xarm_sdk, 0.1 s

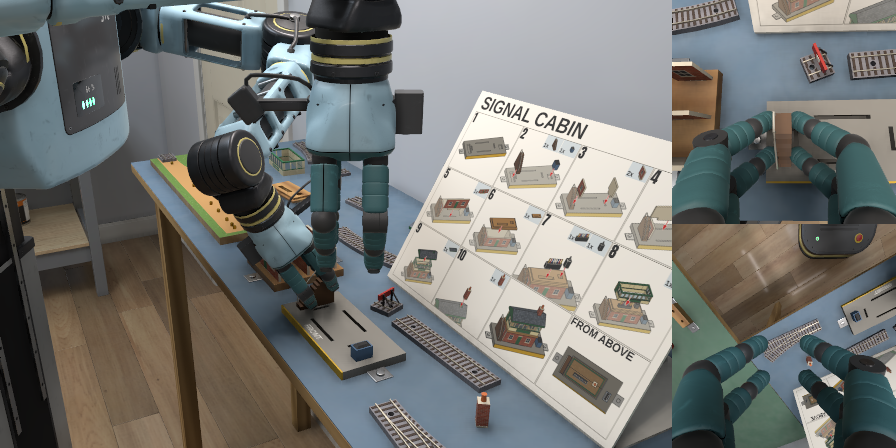R 442 -322 1092, 0 0 -100, 0 100 0, 27, tips 19 -22 131, 19 22 131, -19 22 131, -19 -22 131. L 389 -27 896, 43 27 -86, 48 -88 -3, 9, tips 19 12 131, 19 -14 131, -19 -13 131, -19 13 130. Base. Camera 454 -816 1310, -4 92 -38, 100 5 -1
right.set_servo_cartesian([441.8, -322.5, 1092.0, 179.9, -0.1, 180.0])
right.set_gripper_position(205)
right.move_thumb(18.6, -21.6, 130.9)
right.move_index(18.6, 21.6, 131.4)
right.move_middle(-18.6, 21.6, 131.4)
right.move_ring(-18.6, -21.6, 131.4)
left.set_servo_cartesian([388.6, -26.9, 896.1, -177.7, -30.6, 27.4])
left.set_gripper_position(70)
left.move_thumb(18.6, 11.6, 130.9)
left.move_index(18.6, -13.8, 131.1)
left.move_middle(-18.6, -12.8, 130.5)
left.move_ring(-18.6, 12.8, 130.5)
base.move(0.0, 0.0, 0.0)

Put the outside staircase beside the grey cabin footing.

right.set_servo_cartesian([441.8, -322.4, 1092.1, 180.0, -0.1, 180.0])
right.set_gripper_position(204)
right.move_thumb(18.6, -21.6, 130.2)
right.move_index(18.6, 22.0, 131.5)
right.move_middle(-18.6, 22.0, 131.5)
right.move_ring(-18.6, -22.0, 131.5)
left.set_servo_cartesian([388.5, -26.9, 896.2, -177.7, -30.6, 27.4])
left.set_gripper_position(102)
left.move_thumb(18.6, 14.6, 130.9)
left.move_index(18.6, -17.8, 131.1)
left.move_middle(-18.6, -15.8, 130.5)
left.move_ring(-18.6, 15.8, 130.5)
base.move(0.1, -0.1, 0.0)
